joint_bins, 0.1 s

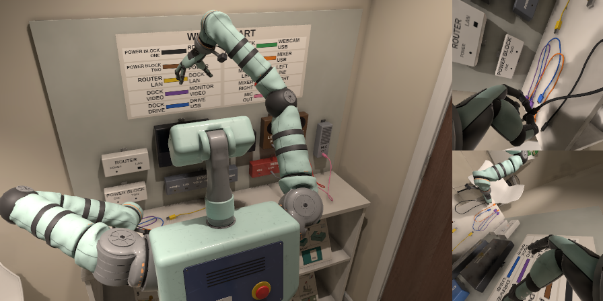R joints 141 44 -69 50 145 -116 -1, 534 -81 606, 44 -29 -85, 27 94 -19, 81, tips 13 -10 103, 18 89 104, 3 90 105. L joints 97 72 -106 138 69 -101 122, 434 253 93, 1 39 -92, -100 3 0, 0, tips 15 -29 90, 19 -46 91, 5 -38 52. Torso joints 204. Base. Camera -501 201 921, 82 -31 -48, -35 -94 1

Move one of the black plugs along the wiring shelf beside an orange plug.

128 128 128 128 128 128 128 255 128 128 128 128 128 128 128 128 128 118 133 126 123 112 139 123 1 129 127 127 128 129 127 128 128 128 128 128 128 128
